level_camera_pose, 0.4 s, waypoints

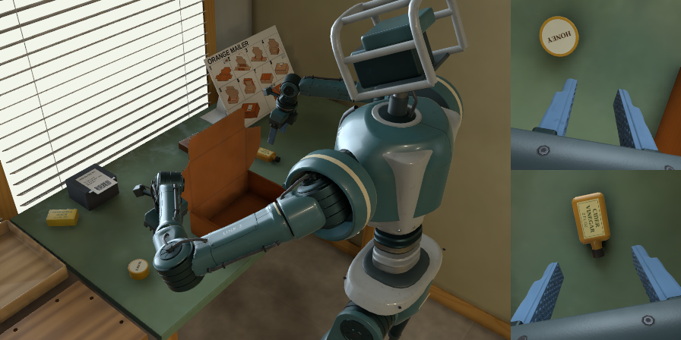R 74 1053 1620, -19 97 12, 51 -1 86, 72. L -245 1044 1106, -18 97 14, 62 0 78, 40. Base. Camera 1165, 0 60 80, 100 0 0
R519763655481597512551499586072 L439761526482597514562500578040 B500500500

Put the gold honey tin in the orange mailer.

L434762521483597514563500578080
